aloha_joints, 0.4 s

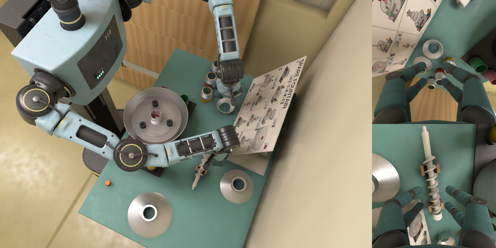R joints 66 4 -77 49 71 -90 -130, 522 -42 87, -18 -1 -98, -98 12 17, 43, tips 18 -30 131, 19 30 131, -19 30 131, -19 -30 131. L joints 94 36 -109 95 -94 86 -85, 484 199 172, -3 24 -97, -81 -57 -11, 29, tips 18 23 131, 19 -22 131, -19 -22 131, -19 22 131. Torso joints 737. Base. Camera 570 -400 1143, -16 38 -91, 91 42 1
[1.643, 0.632, -1.901, 1.652, -1.639, 1.500, -1.492, 0.26, 0.018, 0.023, 0.131, 0.019, -0.022, 0.131, -0.019, -0.022, 0.131, -0.019, 0.022, 0.131, 1.149, 0.073, -1.345, 0.852, 1.244, -1.566, -2.265, 0.39, 0.018, -0.030, 0.131, 0.019, 0.030, 0.131, -0.019, 0.030, 0.131, -0.019, -0.030, 0.131, 0.737, 0.000, 0.000, 0.000]

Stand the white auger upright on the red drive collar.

[1.643, 0.632, -1.901, 1.649, -1.638, 1.500, -1.494, 0.26, 0.018, 0.023, 0.131, 0.019, -0.023, 0.131, -0.019, -0.022, 0.131, -0.019, 0.023, 0.131, 1.129, -0.023, -1.357, 0.687, 1.239, -1.512, -2.448, 0.39, 0.018, -0.030, 0.131, 0.019, 0.030, 0.131, -0.019, 0.030, 0.131, -0.019, -0.030, 0.131, 0.737, 0.000, 0.000, 0.000]
